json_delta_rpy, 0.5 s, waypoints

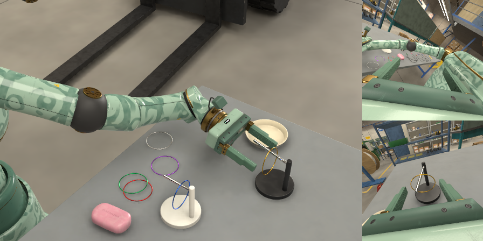R 728 -376 918, 59 -77 -23, -79 -61 1, 82. L 372 70 1172, -21 -98 -7, -91 17 38, 110. Camera 343 -1181 1746, 18 75 -64, 97 -24 -1

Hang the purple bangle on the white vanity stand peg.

{"right": {"position": {"x": -52.9, "y": 56.3, "z": 13.2}, "rotation": {"roll": 17.0, "pitch": 15.3, "yaw": 4.7}}, "left": {"position": {"x": -0.3, "y": 0.0, "z": 0.1}}}
